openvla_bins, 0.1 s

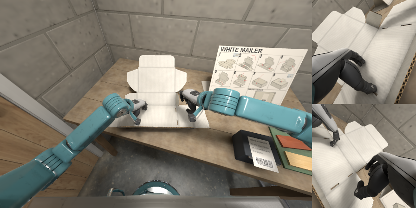R 137 11 531, -3 50 86, -32 -82 47, 25, tips 16 19 106, 16 75 107, 6 44 74. L -83 57 600, 0 62 79, -43 71 -56, 75, tips 15 -2 124, 21 -92 125, 4 -91 125. Base. Head 0 52. Camera 521, 0 -62 -78

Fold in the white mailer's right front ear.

130 136 121 123 120 117 69 128 128 128 128 128 128 128 128 128 128 128 128 128 128 128 199 128 128 128 128 128 128 128 127 127 128 128 128 128 128
